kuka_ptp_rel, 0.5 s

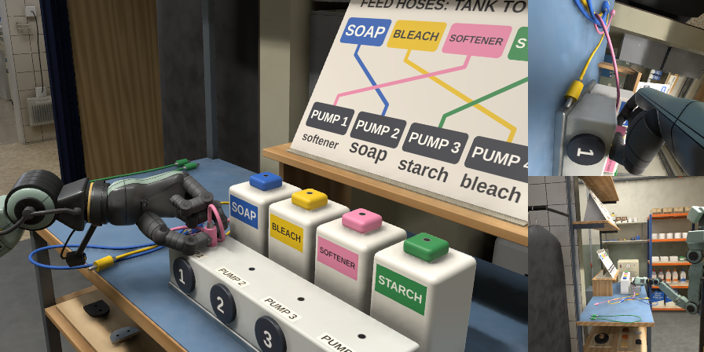R joints -25 -4 129 4 -42 -69, 594 224 92, 93 -13 -34, 22 94 25, 1, tips 18 42 127, 24 70 131, 8 54 76, -14 52 67. Torso joints 546. Base. Camera 904 -453 443, -31 89 -32, 94 33 0

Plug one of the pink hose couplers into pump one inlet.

PTP_REL {A1 0.08, A2 -0.02, A3 -0.03, A4 0.12, A5 0.05, A6 -0.07}
GRIP(16.3)
SET_thumb({thumb_x -0.6, thumb_y -27.2, thumb_z 10.5})
SET_index({index_x -5.1, index_y 29.0, index_z 10.2})
SET_middle({middle_x 0.0, middle_y -1.1, middle_z 11.4})
SET_ring({ring_x 0.6, ring_y -2.9, ring_z 10.9})
